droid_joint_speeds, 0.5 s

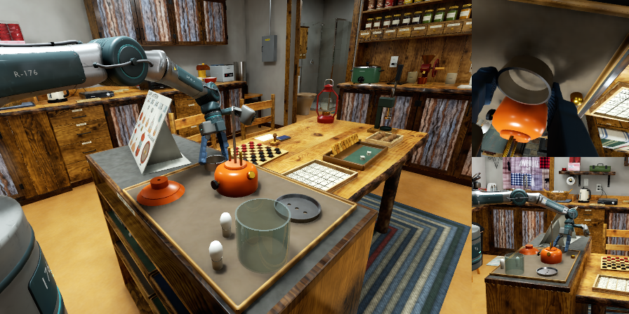R joints -25 79 36 -22 79 127, 717 218 46, -4 -42 -91, 100 -10 0, 80. Torso joints 289. Camera 251 -470 388, 56 74 -37, 79 -61 -5

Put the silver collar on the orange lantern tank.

[0.00, -0.07, 0.04, 0.00, 0.03, -0.01, 0.17, 0.000]
